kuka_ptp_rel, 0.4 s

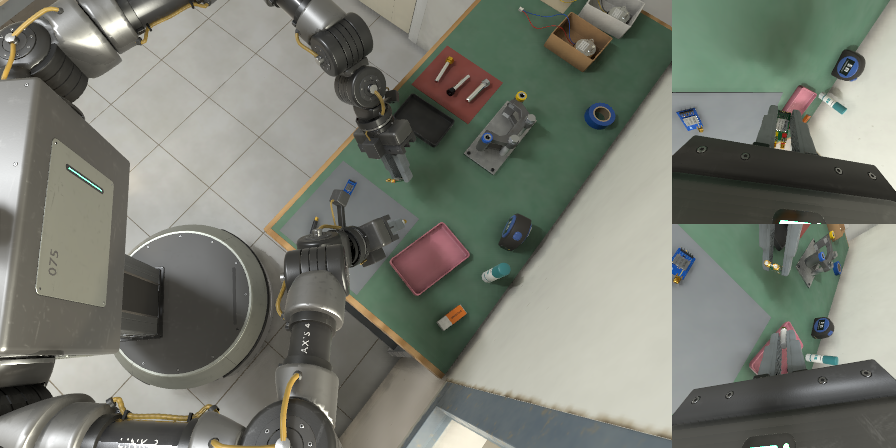R joints 102 12 -115 105 -38 -39 -111, 627 16 115, 69 38 -62, 65 6 76, 9. L joints 92 36 -100 93 -39 -2 18, 659 132 93, 40 -54 -74, 64 -42 65, 19. Torso joints 611. Camera 490 -206 908, 3 29 -96, 100 -9 0

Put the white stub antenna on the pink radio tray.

R: PTP_REL {A1 -3.86, A2 3.75, A3 3.08, A4 -0.62, A5 2.31, A6 -0.40, A7 8.72}
R: GRIP(6.2)
L: PTP_REL {A1 0.00, A2 0.04, A3 0.01, A4 0.06, A5 0.01, A6 -0.02, A7 0.00}
L: GRIP(0.0)
